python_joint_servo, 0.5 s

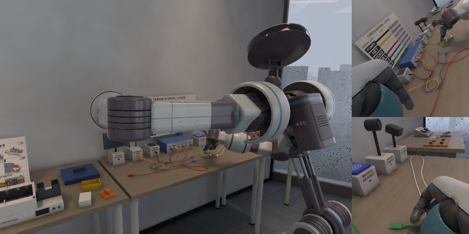R joints 55 32 -46 104 -5 -101 132, 775 -239 846, 57 6 -82, 11 -99 1, 8, tips 24 37 133, 26 77 135, 8 54 92. L joints 58 95 -38 108 -55 48 129, 595 482 1088, 16 -10 -98, -60 78 -18, 10, tips 22 -37 154, 23 -79 155, 9 -55 93. Torso joints 480. Base. Camera -473 917 1425, 81 -55 -18, -56 -83 0
right.servo_j([0.955, 0.557, -0.797, 1.812, -0.096, -1.759, 2.301])
right.gripper.move(0.008)
right.move_thumb(0.024, 0.037, 0.133)
right.move_index(0.026, 0.077, 0.135)
right.move_middle(0.008, 0.054, 0.092)
left.servo_j([1.011, 1.651, -0.665, 1.889, -0.957, 0.846, 2.243])
left.gripper.move(0.010)
left.move_thumb(0.022, -0.037, 0.154)
left.move_index(0.023, -0.079, 0.155)
left.move_middle(0.009, -0.055, 0.093)
torso.move(0.480)
base.move(0.000, 0.000, 0.000)

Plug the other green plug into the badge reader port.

right.servo_j([0.962, 0.589, -0.802, 1.707, -0.045, -1.587, 2.246])
right.gripper.move(0.009)
right.move_index(0.027, 0.079, 0.135)
right.move_middle(0.009, 0.054, 0.093)
left.servo_j([1.010, 1.651, -0.666, 1.888, -0.956, 0.846, 2.241])
left.move_index(0.022, -0.079, 0.155)
